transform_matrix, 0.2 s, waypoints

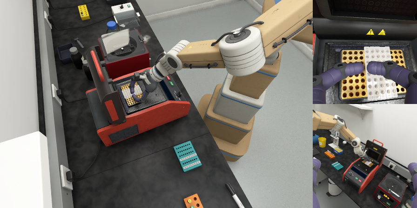R 262 -86 685, 19 96 -19, 97 -15 20, 126, tips 0 -74 146, 0 74 147. L 494 559 207, 57 38 -73, 70 -68 20, 3, tips 0 11 130, 0 -9 131. Camera 202 936 878, 23 -48 -85, -91 -42 -1
right matrix: -0.159 0.970 0.186 0.262 0.224 -0.148 0.963 -0.086 0.961 0.195 -0.194 0.685; gripper: 0.126; thumb: 0.000 -0.074 0.146; index: 0.000 0.074 0.147
left matrix: 0.425 0.702 0.571 0.494 0.624 -0.685 0.377 0.559 0.656 0.196 -0.729 0.207; gripper: 0.003; thumb: 0.000 0.011 0.130; index: 0.000 -0.009 0.131

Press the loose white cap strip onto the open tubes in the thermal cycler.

right matrix: -0.160 0.969 0.186 0.261 0.225 -0.148 0.963 -0.087 0.961 0.196 -0.194 0.685
left matrix: 0.425 0.702 0.571 0.498 0.624 -0.685 0.377 0.558 0.656 0.196 -0.729 0.261; gripper: 0.000; thumb: 0.000 0.007 0.130; index: 0.000 -0.005 0.131
